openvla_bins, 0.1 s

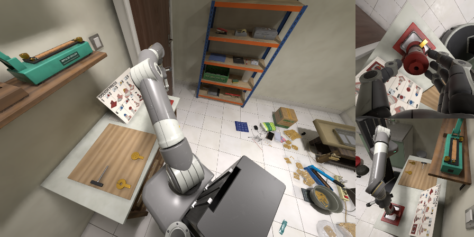R -136 -255 975, 0 61 79, 40 73 -56, 71, tips 0 -45 176, 30 40 178, 0 50 179, -30 40 177. Base. Camera 1627, 0 -61 -79

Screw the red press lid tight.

127 128 128 128 108 103 132 128 128 128 128 128 128 128 126 128 128 128 128 128 128 128
